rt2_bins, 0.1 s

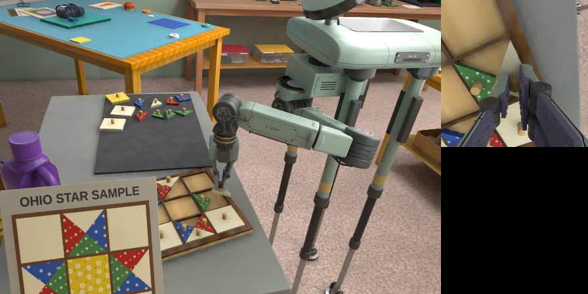R 531 202 84, 0 0 -100, -98 22 0, 10. Base. Camera 798 1024 750, -25 -81 -53, -96 25 7

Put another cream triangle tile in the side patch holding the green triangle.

0 129 128 123 128 128 126 255 128 128 128
